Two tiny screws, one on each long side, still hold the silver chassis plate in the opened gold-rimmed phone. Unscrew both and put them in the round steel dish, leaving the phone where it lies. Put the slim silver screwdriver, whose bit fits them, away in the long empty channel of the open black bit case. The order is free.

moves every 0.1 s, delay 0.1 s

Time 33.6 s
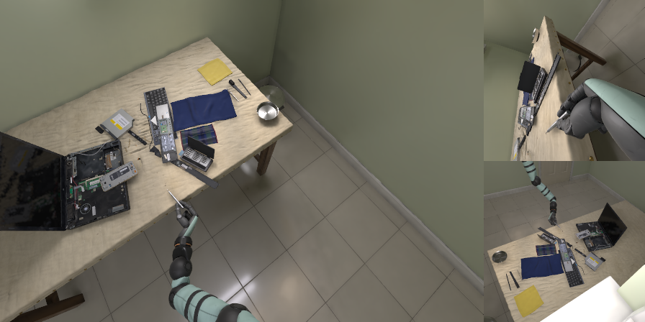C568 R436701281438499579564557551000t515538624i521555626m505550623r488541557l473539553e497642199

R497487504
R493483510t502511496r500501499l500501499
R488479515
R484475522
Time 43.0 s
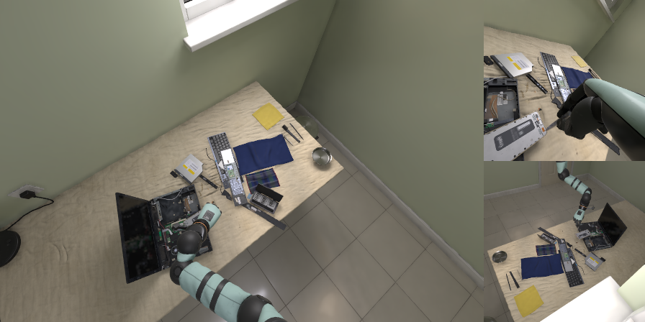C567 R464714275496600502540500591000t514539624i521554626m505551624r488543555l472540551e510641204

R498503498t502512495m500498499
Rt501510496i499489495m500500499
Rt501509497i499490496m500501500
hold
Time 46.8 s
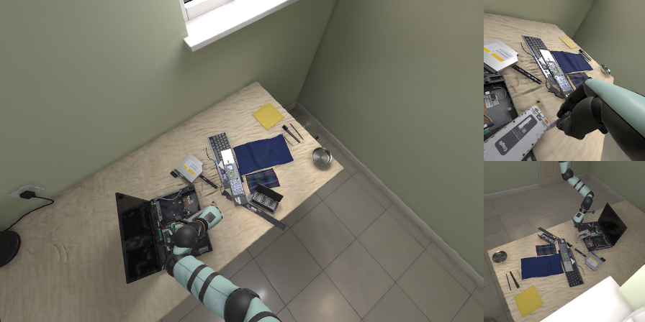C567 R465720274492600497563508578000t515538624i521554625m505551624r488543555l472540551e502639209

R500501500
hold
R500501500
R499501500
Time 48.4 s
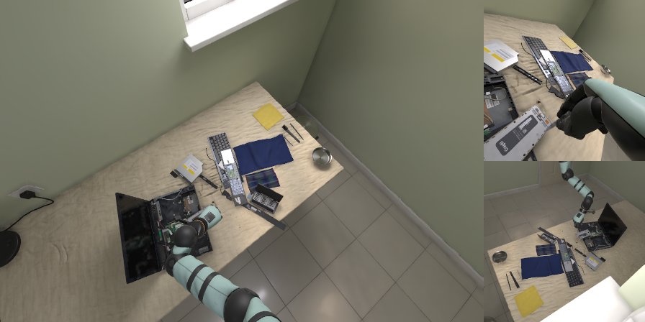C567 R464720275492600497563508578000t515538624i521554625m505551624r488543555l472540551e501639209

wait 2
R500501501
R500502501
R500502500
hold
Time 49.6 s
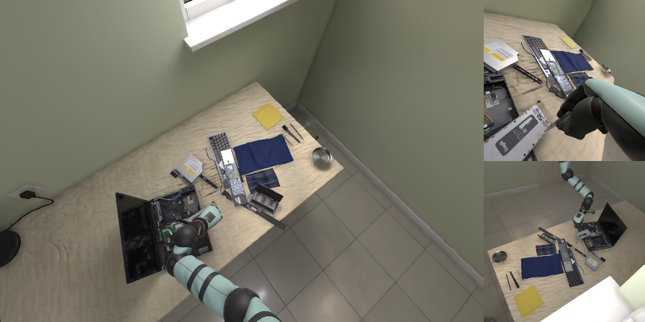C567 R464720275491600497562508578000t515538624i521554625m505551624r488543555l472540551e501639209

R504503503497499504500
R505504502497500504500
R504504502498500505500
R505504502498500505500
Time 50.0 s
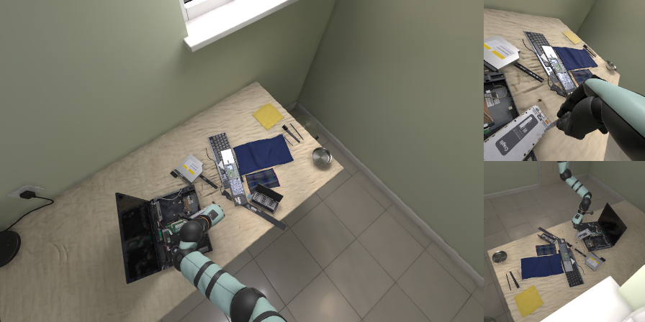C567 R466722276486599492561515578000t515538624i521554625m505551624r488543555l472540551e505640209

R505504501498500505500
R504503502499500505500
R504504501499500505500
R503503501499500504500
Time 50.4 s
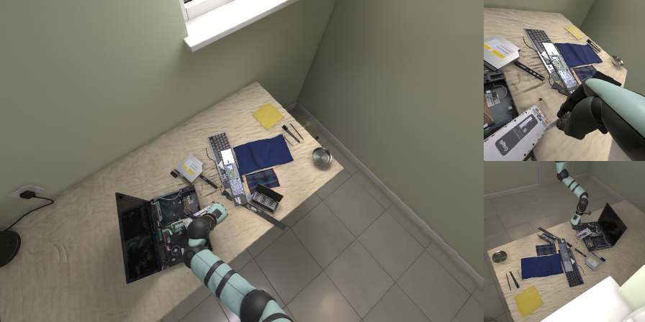C567 R467723276479597490560521577000t515538624i521554625m505551624r488543555l472540551e511641207

R502503500
R500503499500500501500t501510496m500500499
Rt501512496i499488495m500499499
Rt501514495i499487495m500498499
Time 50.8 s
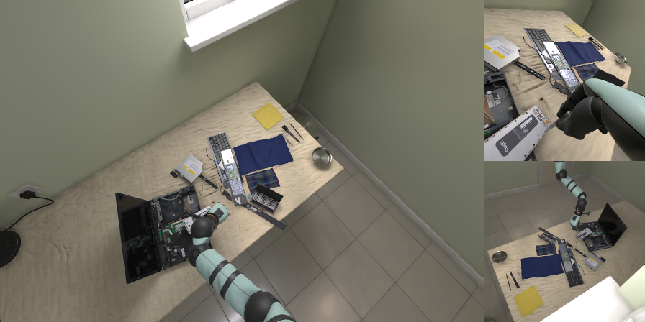C567 R468724277476596489559524577000t515538623i521554625m505551624r488543555l472540551e514642206

R499502499t501515495i499487494m500497499
hold
hold
R500501499
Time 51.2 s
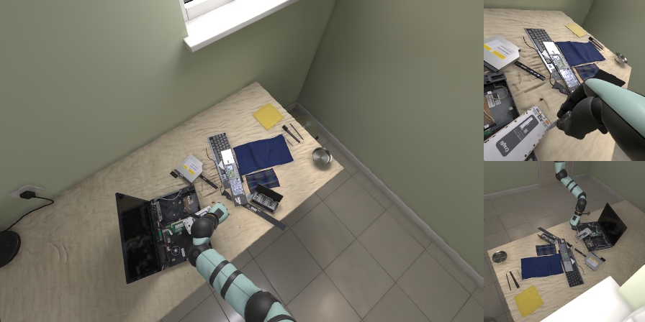C567 R468724277476596489559524577000t515539624i521553625m505551624r488543555l472540551e514642206

R500500499
R501500499
hold
R500501499t501508497i499490496m500499500
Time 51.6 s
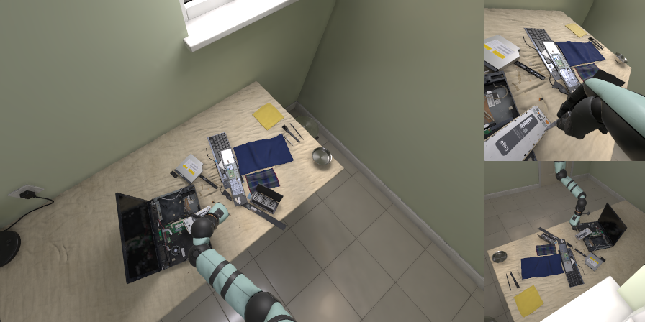C567 R468724277476596489559524577000t514539624i521554625m505551624r488543555l472540551e515642206

hold
R500502499t502510497i499489496
Rt502512496i499488495m500499499
Rt502514495m500498499
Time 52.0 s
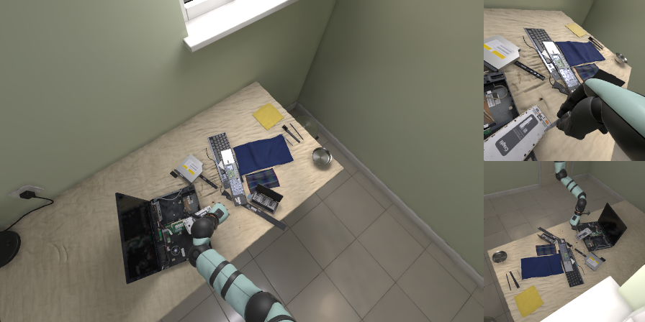C567 R468724277476596489559524577000t515538624i521553625m505550624r488543555l472540551e515642206

Rt502515494i499487494
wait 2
R500500499
R500498499
R500498499501497500500t501511496i499489495m500499499
R499499499502493499500t501508497i499490496m500501500
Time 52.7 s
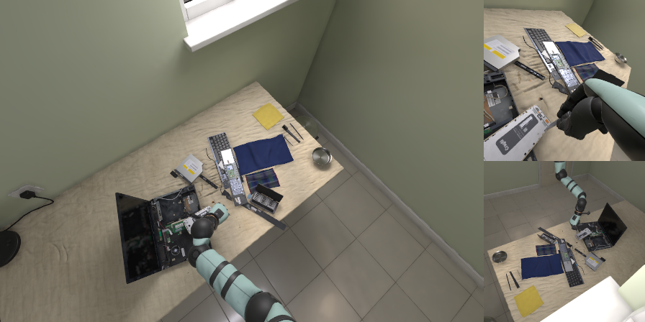C567 R468724276476596489559524577000t515539623i521553625m505551624r488543555l472540551e515642206

R499500498503492499500
R497499499503493500500
R499502499502495500500m500499500
R499503500
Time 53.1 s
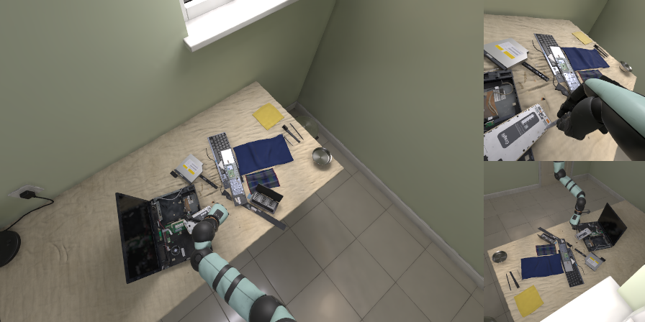C567 R468723276478597490551520584000t515538623i521554625m505551624r488543555l472540551e517643204

R499503499500499500500
Rt501512496i499489495
Rt501514496i499488495m500499500
Rt502515495i499487495m500498500
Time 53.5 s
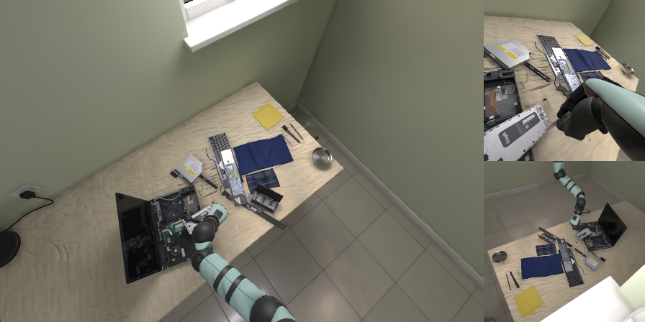C567 R467724276478597491549519585000t515538623i521553625m505550623r488543555l472540551e518643204

hold
Rm500497499
R500502498500499500500
R499502497503494500500
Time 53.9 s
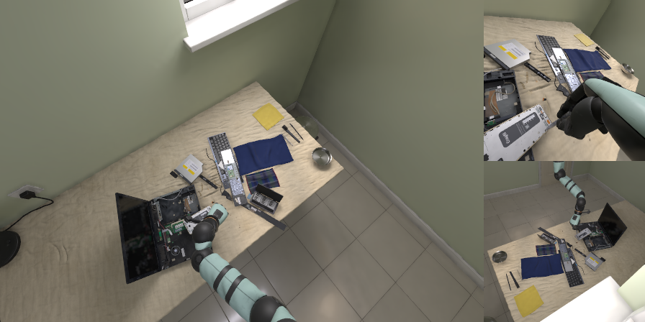C567 R467724276478597491548519585000t515538624i521553625m505550624r488543555l472540551e518643204

R498502496506487499500
R498502494509479499500
R498502494511473500500
R501502495509471501500
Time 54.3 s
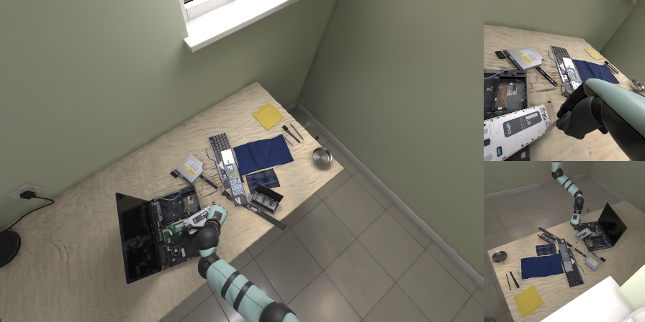C567 R467724275481598496527509596000t515538624i521553625m505550623r488543555l472540551e523644200

R501502497507471502500
R501502497506470503500i499487494m500499500
R501502497506470503500
R501503498506470503500
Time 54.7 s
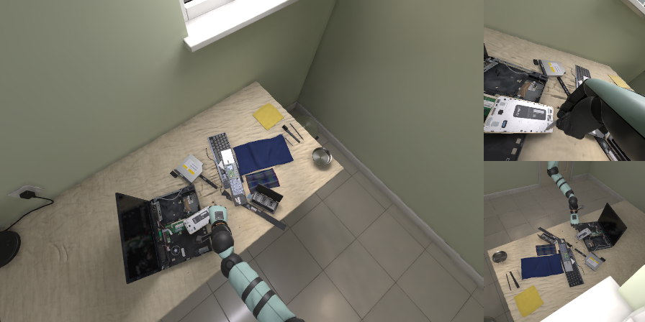C567 R467723274480598498482498598000t516538624i521553625m505550624r488543555l472540551e534644192

R501502499505470503500
R501502498505470503500
R501503499505470503500t500515494
R501503499505470502500
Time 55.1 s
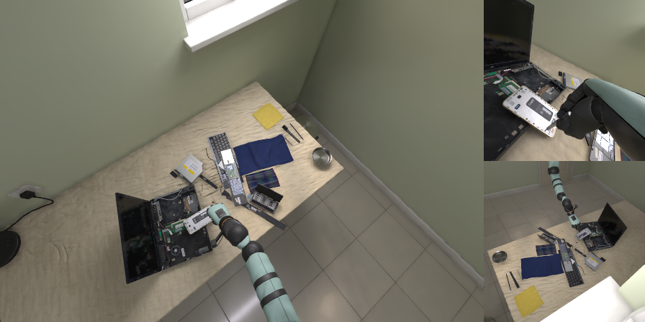C567 R467724274477597497441489580000t516538624i521553625m505549624r488543555l472540551e533644189

R501502499505470502500
R501502499504470503500
R502503500504471502500
R501503500504476502500
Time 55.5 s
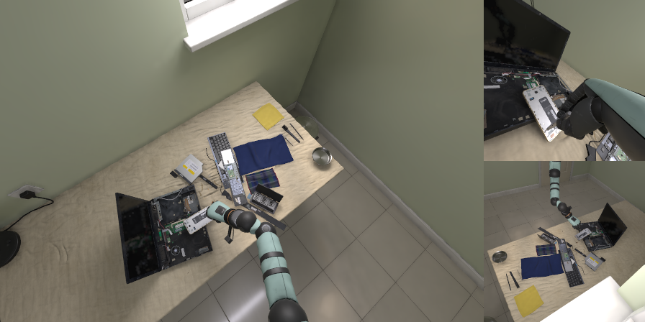C567 R467724274476597495413481546000t515539623i521554625m505550624r488543555l472540551e529644202

R501502499502482501500
R501502499501489500500
R500502499500496500500
hold
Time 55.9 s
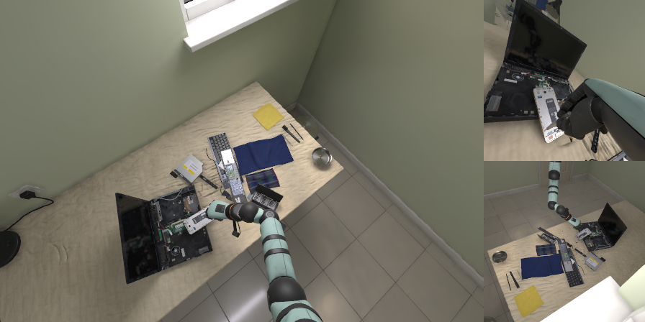C567 R467724274476597493405478524000t515539623i521554625m505550624r488543555l472540551e529642215

hold
R500502500501493500500
R499502500502484499500
R496502500503477497500
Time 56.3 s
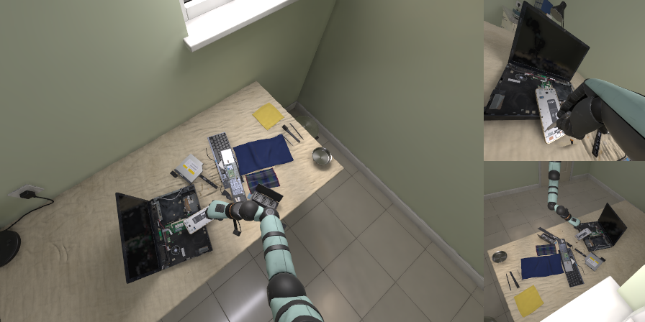C567 R467724274477597493404478517000t515539623i521554625m505550624r488543555l472540551e528641217

R494501498505471495500
R494501497506469494500
R494501496507469494500
R495501494508469494500
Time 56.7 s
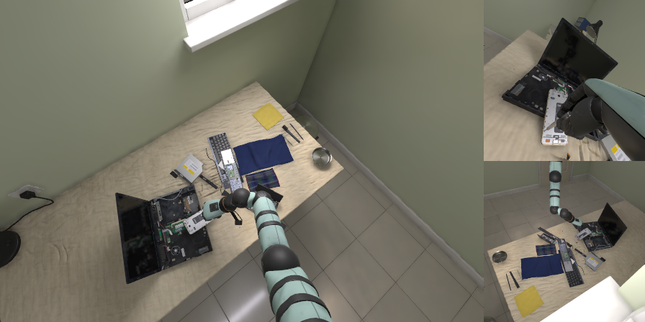C567 R465723274487599494405485474000t515539623i521554625m505550624r488543555l472540551e525635234

R496502492508469494500
R497502491509469495500
R499502491510469496500
R502503490510469497500
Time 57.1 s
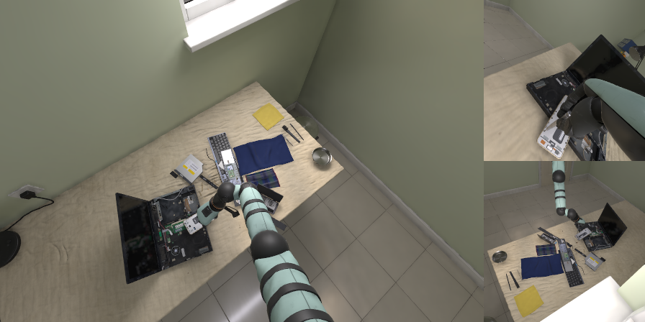C567 R464723271495600504426498433000t515539623i521554625m505550624r488543555l472540551e518630244

R503503493509469499500
R505503495507469500500t499514495i499486494
R507503497506469501500
R508503498506469501500
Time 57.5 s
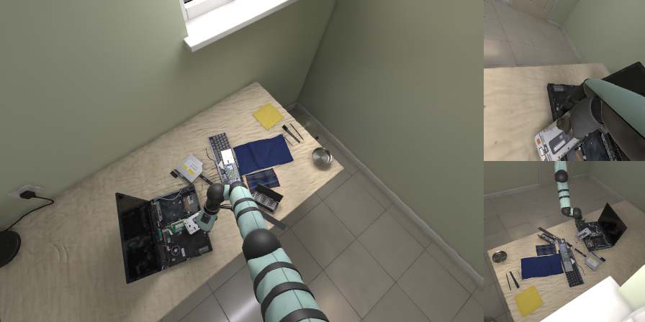C567 R465724269491599514464509407000t515539623i521554625m505550624r488543555l472540551e513629244

R508503499506469501500
R508502501506469502500
R508502502505470502500
R506502501504475501500
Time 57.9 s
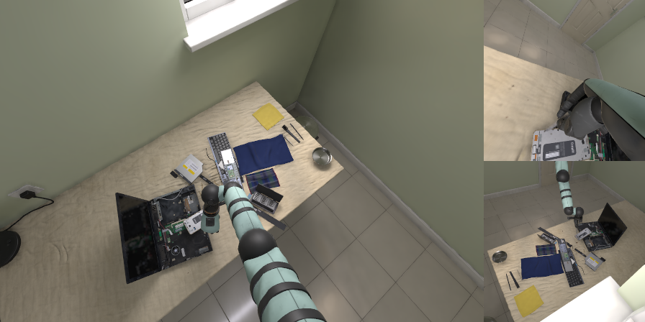C567 R468725268480597516509518402000t514539623i521554625m505550624r488543555l472540551e510628244

R503502502504481500500
R502502501502490500500
R500501501501497500500
hold
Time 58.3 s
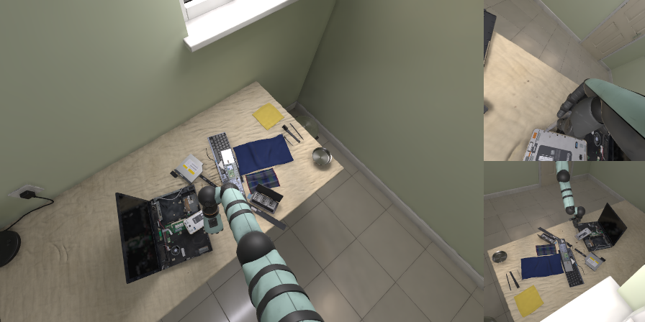C567 R470725269476596514531522408000t514539623i521554625m505550624r488543555l472540551e509629243

hold
R500499500500500499500
R499497500501500498500
R497496499502500496500t501511496i499488495m500500499
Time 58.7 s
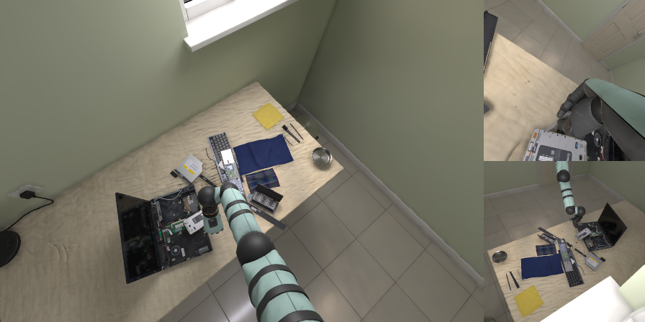C567 R470724269476596515532522408000t514539623i521553625m505550624r488543555l472540551e509629243

R495495498502500494500t501509497i499491496m500501500
R494495498502500493500
R494495498502500493500i499490496
R495496498502500494500
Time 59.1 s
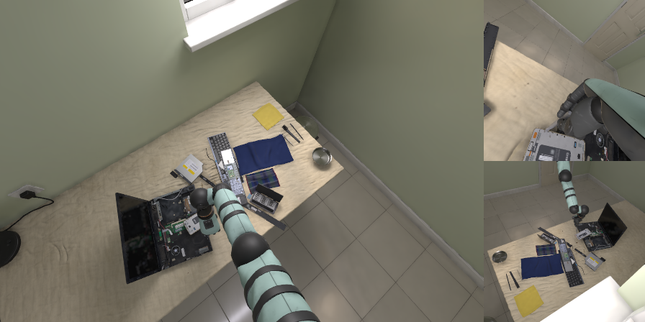C567 R468722268485597518534522409000t514539623i521554625m505551624r488543555l472540551e506628242

R495497499502500495500
R496498498502500496500
R497498499501500497500
R498497499501500497500
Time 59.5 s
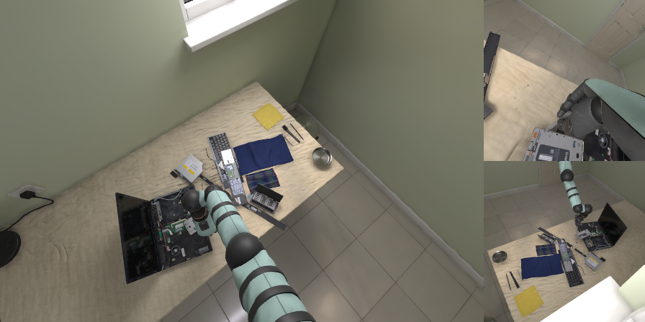C567 R466721268492597521535523409000t514539623i521554625m505551624r488543555l472540551e502627242

R498496500501503498500
R497498499500513500500
R494499499500525500500
R491499499500539500500
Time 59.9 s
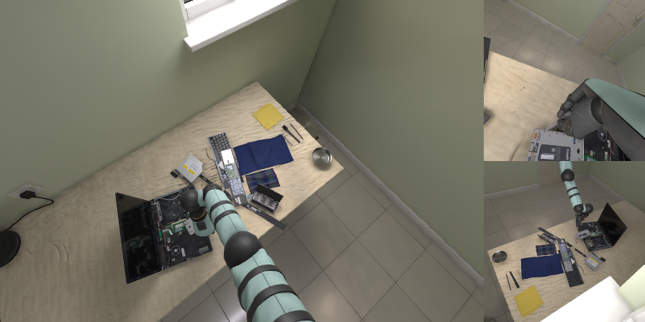C567 R465720267496597522528523407000t514539623i521554625m505551624r488543555l472540551e501627242

R488499500500550501500t502509497m500499500
R489500503498554501500t502511496i499488495m500498499
R490500506497554502500t502513496i499487495m500497499
R495499511495554506500t502514495
